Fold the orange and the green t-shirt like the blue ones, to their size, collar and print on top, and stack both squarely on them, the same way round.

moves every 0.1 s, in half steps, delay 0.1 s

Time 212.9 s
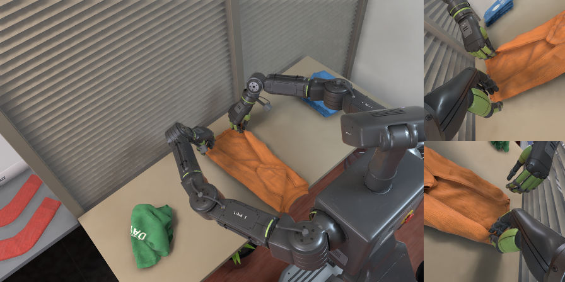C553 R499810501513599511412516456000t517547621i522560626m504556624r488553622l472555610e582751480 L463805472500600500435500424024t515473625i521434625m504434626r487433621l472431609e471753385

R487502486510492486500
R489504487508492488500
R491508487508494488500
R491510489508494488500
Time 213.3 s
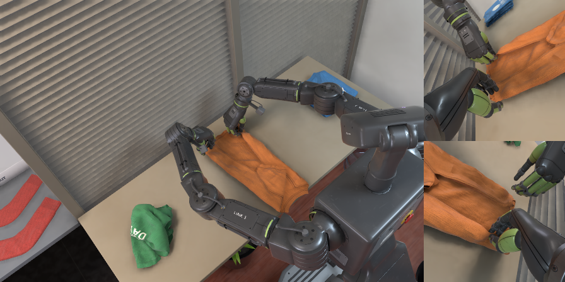C553 R496811498522596518417528452000t517547621i522560626m504555624r488553622l472555610e573749474 L463805472500600500435500424024t515473625i521434625m504434626r487433621l472431609e471753385

R493510490507494490500
R496508491507494491500
R500506492506496493500
R502502492503498497500
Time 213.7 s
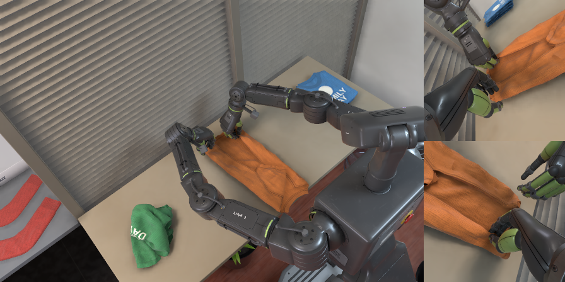C553 R493813497528593523421536450000t517547621i522560626m504555624r488553622l472555610e563749466 L463805472500600500435500424024t515473625i521434625m504434626r487433621l472431609e471753385

R505500495
hold
hold
hold
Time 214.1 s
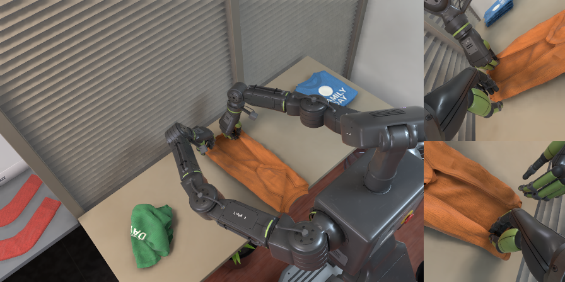C553 R493814497529593524422537450000t517547621i522560626m504555624r488553622l472555610e559749462 L463805472500600500435500424024t515473625i521434625m504434626r487433621l472431609e471753385

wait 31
Rt501516492i498485494m500495498
Rt500511495i498487495m500496498
Rt500509496i499488496m500497499
R507494496t500504498i499491497m500498499r500501500l500501500
R507492496t499493502i500498499m500504501r500507500l500505500
R505492495t498486503i499503500m500507501r500507499l500507500
R506492493t499484503i500504500m501508501r500507499l500508500
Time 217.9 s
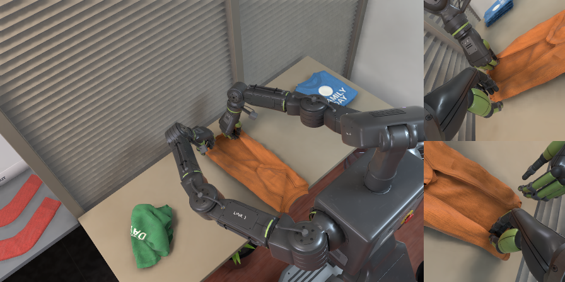C553 R493814497529593524422537450000t516545621i521559625m504556625r487555622l472556610e560749462 L463805472500600500435500424024t515473625i521434625m504434626r487433621l472431609e471753385

R506492493t499488501i500506500m500506500r500507500l501506500
R505492495t500493501i500505500m500504500r500507501l500507500
R504490493t500496500i500504500m500503500r500506500l500506500
R504488493t500497500i500503500m500503500r500504500l500505500
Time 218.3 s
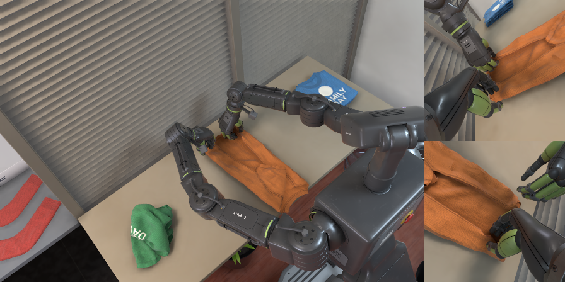C553 R493813497529593524422537450021t515529624i521565625m504565625r487564622l473565610e559748462 L463805472500600500435500424024t515473625i521434625m504434626r487433621l472431609e471753385

R507484496496500505500
R511478497493502509500t500498500i500502500m500502500 L506496500
R516470501492504512500t500499500i500501500r500501500 L513498506500504500500
R518464501490504514500t500499500i500501500m500501500l500501500e547488547 L521500512502508501500
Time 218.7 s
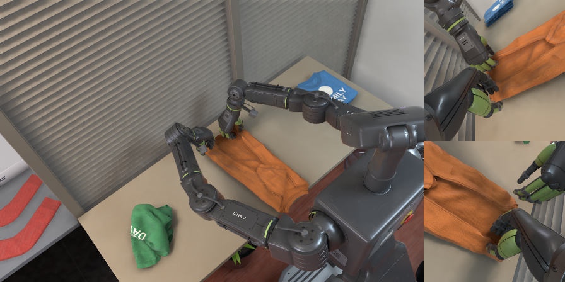C553 R492810496527594522421535450026t515526624i521567625m504567625r487568621l473570610e563748466 L463805472500600500435500424024t515473625i521434625m504434626r487433621l472431609e471753385

R520466502490504514500r500501500 L528504518500508500500
R520470502490504514500t500499500m500501500 L533508522500508500500
R524476503490508514500 L535510523500508500500
R532482505490514514500i500501500r500501500l500501500 L532514520500508500500
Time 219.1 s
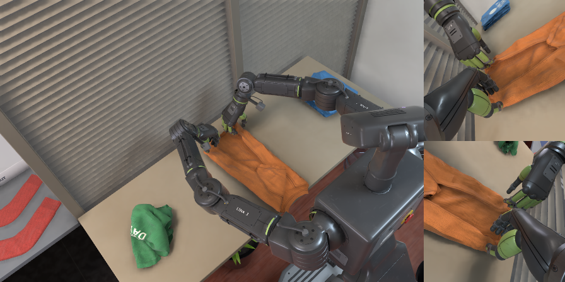C553 R495803497517597515416522450028t515525624i521569625m504569625r487569621l473571610e575746477 L468806476500600500430500428024t515473625i521434625m504434626r487433621l472431609e475753390

R543488508490516514500 L523516515500508500500
R555488510490516514500t500499500 L514518508499506502500
R563490512490516514500 L512524503499504502500
R565492512490516512500 L509530498500504500500
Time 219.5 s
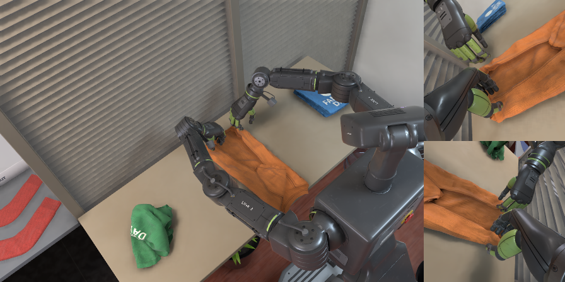C553 R504800498508599506409510459030t515525624i521570625m504569625r487570622l473572610e592747485 L472810480500600500427500432024t515473625i521434625m504434626r487433621l472431609e481754397

R554494509493512509500e564504516 L507526498
R538496505496508507500e543500508 L505518495500502500500
R518498501
hold
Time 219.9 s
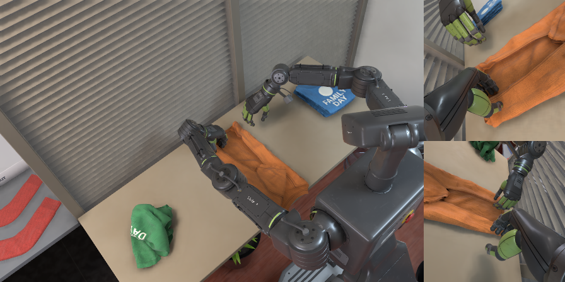C553 R515799501500600501406501467030t514524624i521570625m504569625r487570622l473572610e608748489 L473816481500600500425500434024t515473625i521434625m504434626r487433621l472431609e487755403

Lt500499500
L502498492
R501496498
Lt500500499
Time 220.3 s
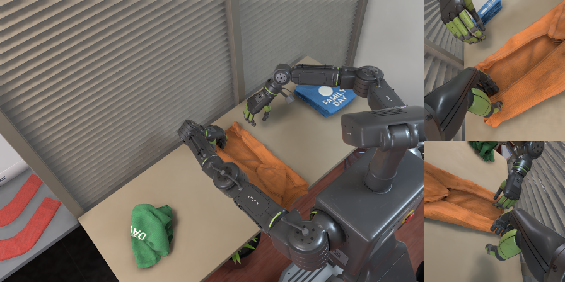C553 R515800501500600501406500467030t514524624i521570625m504569625r487570622l473572610e609748489 L473816481500600500425500434023t515472625i521434625m504434626r487433621l472431609e488754403

hold
hold
hold
R499498496 L502496492
Li500499500m500501499r500504500l500504500
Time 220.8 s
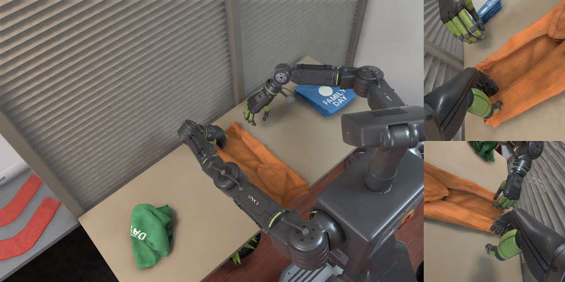C553 R515800501500600501406500467030t514524624i521570625m504569625r487570622l473572610e609748489 L473816481500600500425500434023t515472624i521434625m504434626r487433621l472431609e488754403

Lt500496500i500501500m500502499r500506500l500506500
Lt500495499i500502499m500502499
Li500503500m500502500
Lt501495499i500503500m500502500r500502500l500501500
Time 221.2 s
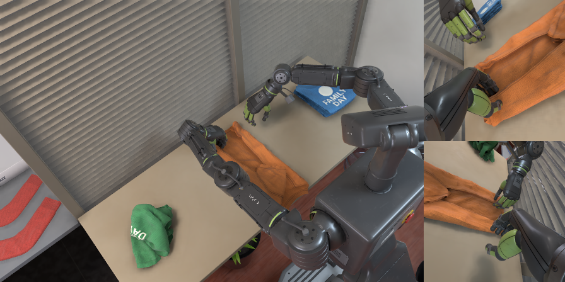C553 R515800501500600501406500467030t514524624i521570625m504569625r487570622l473572610e609748489 L473816481500600500425500434018t515469623i521436624m504436625r487439621l472437609e489754404

Lt501491497i500505499m500503499l500501500
Lt501486496i500508498m500505499r500502500l500502500
Lt501486495i500508497m500505498
Lt501487495i500508497m500505498r500502500l500502500
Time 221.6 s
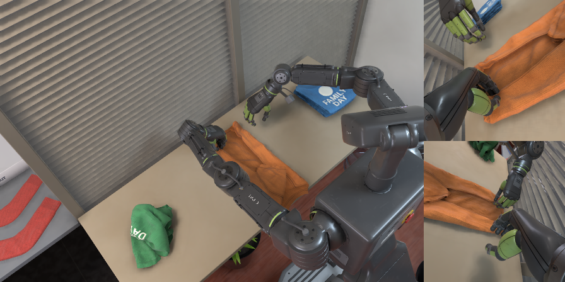C553 R515800501500600501406500467030t514524624i521570625m504569625r487570622l473572610e609748489 L473816481500600500425500434001t516457620i521442623m504440624r487441621l472439609e489754404

Lt502488495i500509497m500505499r500502500l500502500
Lt502487495r500502500
Lt502486494i499511497m500504500r500502500l500502500
Lt502485493i499513496m500504499r500503500l500503500
Lt502484493m500505499r500503500l500503500
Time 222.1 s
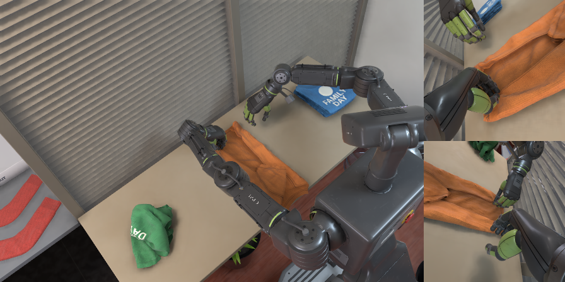C553 R515800501500600501406500467030t514524624i521570625m504569625r487570622l473572610e609748489 L473816481500600500425500434000t517455620i521441624m504445623r487443622l472441609e489754404

Lt502483492i499514495r500503500l501503500
Li499515495m500505498
Lt502482492r500502500l500502500
Li499516494m501505498
Lt502481491m501505498r500502500l500502500
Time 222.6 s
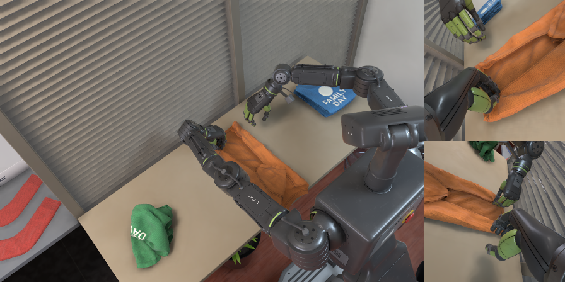C553 R515800501500600501406500467030t514524624i521570625m504569625r487570622l473572610e609748489 L473816481500600500425500434000t516454621i522442625m504447624r487447622l472446609e489754404

Li498516494m501506498
hold
Lr500501500l500501500
Lt502481490i498517493m500507497
Lr500501500
hold
Lt502480490
hold
L504496493l500501500
L504492493r500501500
L505486495499496502500
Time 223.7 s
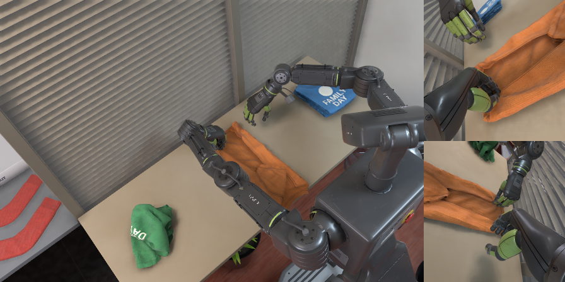C553 R515800501500600501406500467030t514524624i521570625m504569625r487570622l473572610e609748489 L473816481500600500425500434000t516454621i523443625m504448624r487450622l472448609e489754404

L507482498499492502500
L509482498499490502500
L508484500499490502500
L510488501499490504500
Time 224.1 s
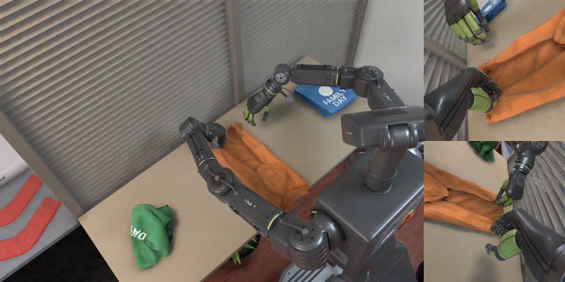C553 R515800501500600501406500467030t514524624i521570625m504569625r487570622l473572610e609748489 L474813482498600499429498430000t516454621i523443625m504448624r487451622l472449609e483755399

L512492503499492504500
L515498504497492503500
L515502506496492505500
L515506506496492505500
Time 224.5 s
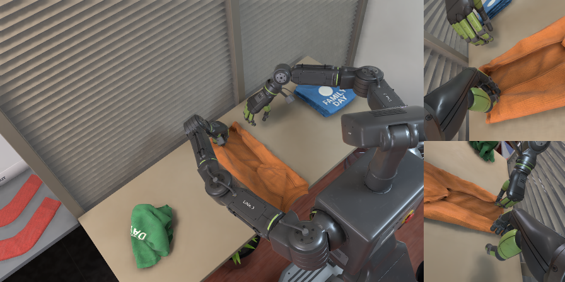C553 R515800501500600501406500467030t514524624i521570625m504569625r487570622l473572610e609748489 L476813483496600497434495425000t516454621i523443625m504448624r487451622l472449609e482755398

L515508506496494505500
L513510506498494506500
L508506502499496504500
L503502497
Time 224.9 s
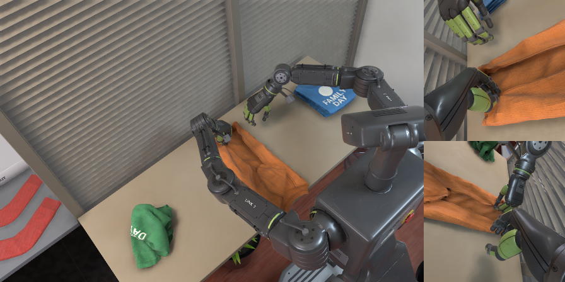C553 R515800501500600501406500467030t514524624i521570625m504569625r487570622l473572610e609748489 L479815485492599494437490423000t516454621i523443625m503448624r487451622l472449609e483755399

L503498497
hold
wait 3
L502498494
hold
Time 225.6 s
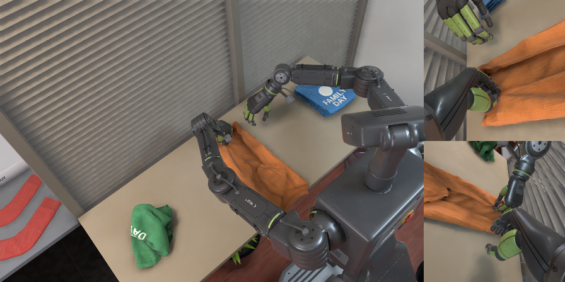C553 R515800501500600501406500467030t514524624i521570625m504569625r487570622l473572610e609748489 L479815486492599494438490422000t516454621i523443625m503448624r487451622l472449609e484756399

L500496494
hold
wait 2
Lt502481491
R499500496500498500500 Lt501489495i498512495m501503498r500497500l500497500
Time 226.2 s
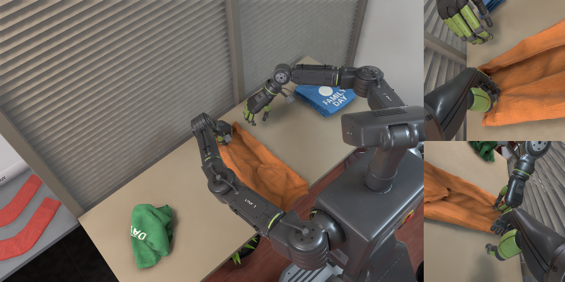C553 R515800501500600501406500467030t514524624i521570625m504569625r487570622l473572610e609748489 L479815486492599494438490422000t516454621i523443625m503448624r487451622l472449609e484756399

R497504495500496500500 L504496495t499502501i498504499m501497500r500493500l500494500
R497506495500494500500 L503494497t499513503i498497500m500491501r501490500l499489500
R497508495500492500500 L501492496t499516503i499495500m500490501r501493499l500491500
R496510493500490500500 L503492497t499514502r500493500l500493500
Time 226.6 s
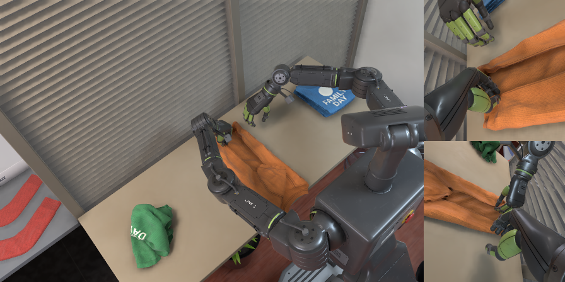C553 R515801501500600501407500464030t514524624i521570625m504569625r487570622l473572610e608749489 L479815486492599494438490422005t515461623i521442625m504442625r488442622l472440609e483756399

R496512493500490500500 L504492495i500495500m500495500r500493500l501494500
R495512495500490500500 L504492495t500505500i500495500m500496500r500493501l500494500
R496510493500490500500 L504492495
R496510493500490500500 L504492495i500497500m500497500r500497500l500497500
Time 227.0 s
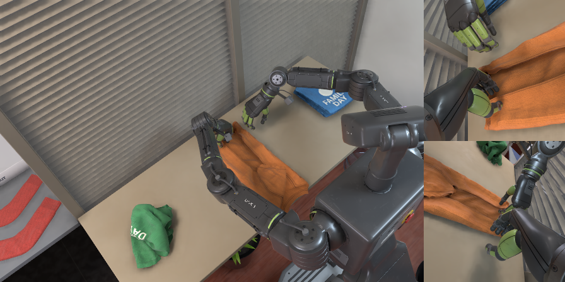C553 R513804500500600500410500457030t514524624i521570625m504569625r487570622l473572610e605751488 L479814486492599494438490422023t515472624i521435626m504434625r488434622l472432609e483755399

R495512495500490500500 L502488492501500498500
R495512495500490500500 L503484490503500497500t500502500i500499500r500498500l500498500e491492493
R496510493500490500500 L499480487505500495500i500499500
R496510493500490500500 L497476482506500493500i500499500m500499500
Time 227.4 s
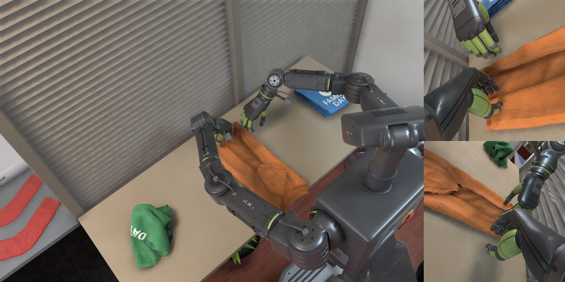C553 R512807499500600500413500450030t514524624i521570625m504569625r487570622l473572610e602753487 L480812485493600495437492422027t515474624i521432626m504432625r488432622l472430609e481754397

R495508495502490501500 L496472478506500493500
R497506495502492501500 L496470478506500493500i500499500
R499504496 L495472480504500495500
R499502496500498500500 L497478482504500495500
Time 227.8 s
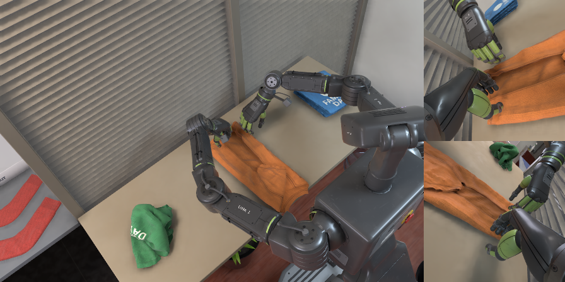C553 R511809498500600501417500445030t514524624i521570625m504569625r487570622l473572610e599754486 L479806481498600499437498422029t515475624i521431626m504431625r488431622l472429609e475754391

L499486489
hold
R502498499
hold
hold
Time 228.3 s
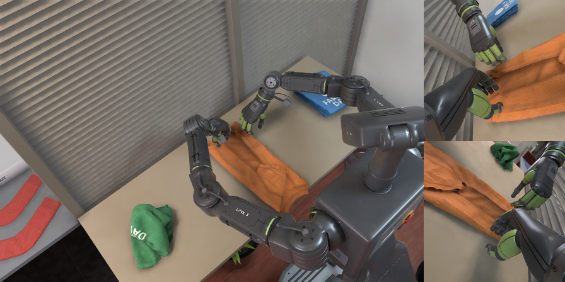C553 R511810498500600501417500444030t514524624i521570625m504569625r487570622l473572610e598755486 L478804480500600501437500422029t515475624i521431626m504431625r488431622l472429609e473754388

hold
hold
L502498499
hold
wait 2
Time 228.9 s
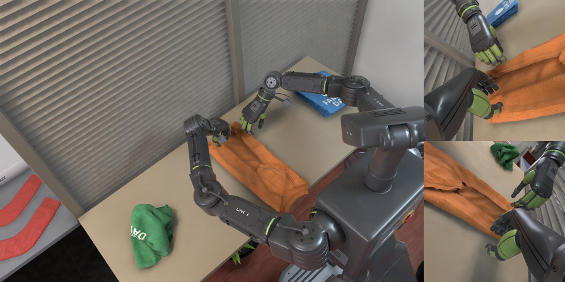C553 R511810498500600501417500444030t514524624i521570625m504569625r487570622l473572610e599755486 L478804480500600500437500422029t515475624i521431626m504431625r488431622l472429609e473754389

R501500496
R501504496
R501508496
R501508498
R499508496
